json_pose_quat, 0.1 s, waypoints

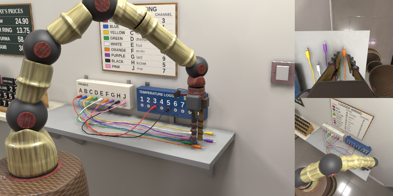R 474 -414 47, 0 0 -100, -100 -2 0, 22. Base. Camera -637 -837 549, 83 48 -28, 49 -87 -3
{"arm": {"position": [0.474, -0.414, 0.047], "rotation": [0.002, -0.713, 0.701, 0.000], "gripper": 0.022}, "base": [0.000, 0.000, 0.000]}

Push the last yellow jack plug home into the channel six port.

{"arm": {"position": [0.519, -0.412, 0.047], "rotation": [0.002, -0.715, 0.699, 0.003]}, "base": [0.000, 0.000, -0.001]}
